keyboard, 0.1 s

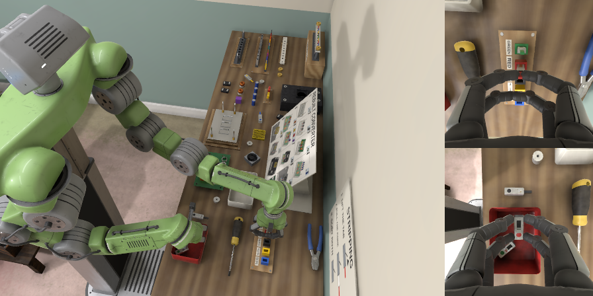R -98 1085 508, 7 91 42, 98 0 -18, 14, tips 19 -14 146, 18 15 147, -18 14 147, -18 -15 146. L 160 1086 505, 0 100 0, 98 0 -19, 0, tips 18 10 131, 18 -6 131, -18 -15 127, -18 -4 127. Base. Camera 1990, 0 78 63, 100 0 0

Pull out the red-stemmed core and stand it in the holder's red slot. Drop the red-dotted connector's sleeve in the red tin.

R> z2 thumb 0 -2 0 index 0 1 0 middle 0 1 0 L> f2 x1
